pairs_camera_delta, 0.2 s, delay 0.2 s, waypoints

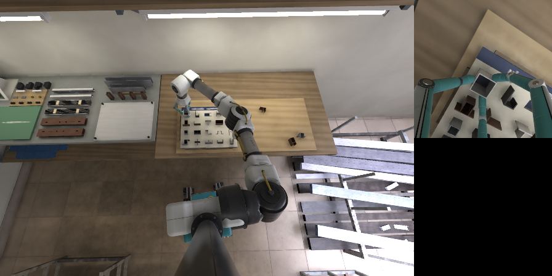R -141 -171 1209, 0 36 93, 100 -3 1, 39, tips 0 -24 199, 24 13 200, -23 12 200. Base. Camera 1975, 0 -36 -93

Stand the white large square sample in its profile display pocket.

position x=+0 y=+2 z=+4 rotation rx=+0.0 ry=-0.1 rz=+0.0 grip=-15 thumb thumb_x=+0 thumb_y=+2 thumb_z=+0 index index_x=-8 index_y=-2 index_z=-1 middle middle_x=+8 middle_y=-2 middle_z=-2 | base forward=-1 left=+0 turn_left=+0.0
